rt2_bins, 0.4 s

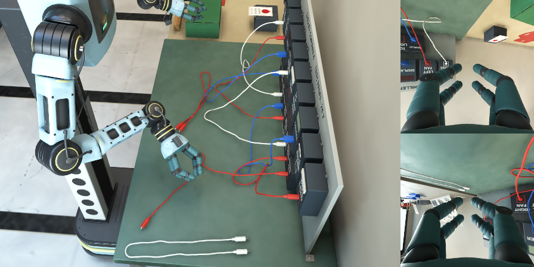R 389 -292 121, 62 -58 -53, 69 73 1, 12, tips 19 -15 131, 19 14 131, -19 14 131, -19 -14 131. L 356 422 228, 87 31 -38, -34 94 1, 18, tips 18 18 131, 19 -17 131, -19 -17 131, -19 17 131. Base. Camera 465 -967 1112, -5 64 -76, 100 8 0

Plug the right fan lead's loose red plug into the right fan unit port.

0 94 107 126 130 128 39 225 128 128 128 128 128 128 128 128 128 128 128 128 128 128 128 128 128 128 211 128 128 128 128 128 128 128 128 128 128 128 128 128 128 128
